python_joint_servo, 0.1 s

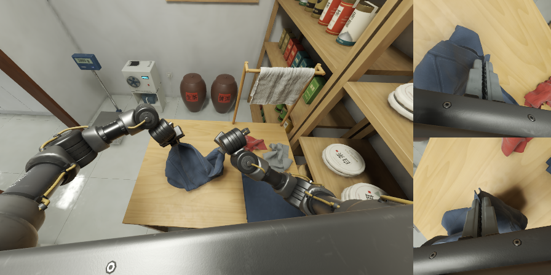R joints 23 17 -53 115 29 -101 72, 497 -130 1015, 46 -3 -89, -65 -69 -31, 2. L joints 59 20 -74 92 -73 -49 167, 572 102 999, 43 -10 -90, 33 -91 26, 4. Torso joints 941. Base. Head -6 54. Camera 123 -8 1627, 58 -6 -81, -10 -100 0
right.servo_j([0.395, 0.300, -0.928, 2.004, 0.506, -1.767, 1.264])
right.gripper.move(0.002)
left.servo_j([1.024, 0.357, -1.288, 1.612, -1.280, -0.858, 2.922])
left.gripper.move(0.004)
torso.move(0.941)
base.move(0.000, 0.000, 0.000)
head.move(-0.098, 0.949)

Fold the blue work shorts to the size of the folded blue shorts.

right.servo_j([0.492, 0.339, -1.002, 2.028, 0.496, -1.778, 1.460])
right.gripper.move(0.001)
left.servo_j([1.013, 0.438, -1.240, 1.693, -1.271, -0.884, 2.999])
left.gripper.move(0.000)
